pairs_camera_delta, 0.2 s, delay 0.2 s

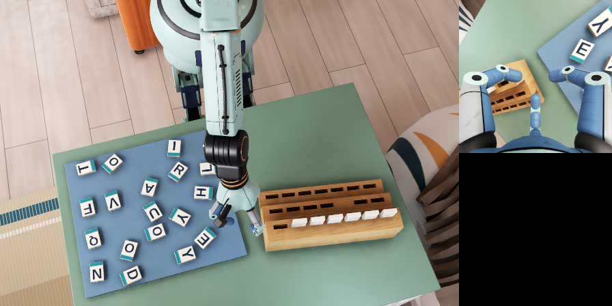R 35 157 1222, 16 67 72, -58 -53 62, 47, tips 0 -32 133, 27 16 133, -27 16 133. Base. Camera 1291, 0 -41 -91

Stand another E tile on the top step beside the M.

position x=-77 y=+28 z=+30 rotation rx=+27.5 ry=+9.1 rz=+9.2 grip=-1 thumb thumb_x=+0 thumb_y=+0 thumb_z=+0 index index_x=+0 index_y=+0 index_z=+0 middle middle_x=+1 middle_y=-1 middle_z=+0 | base forward=+0 left=+0 turn_left=+0.0
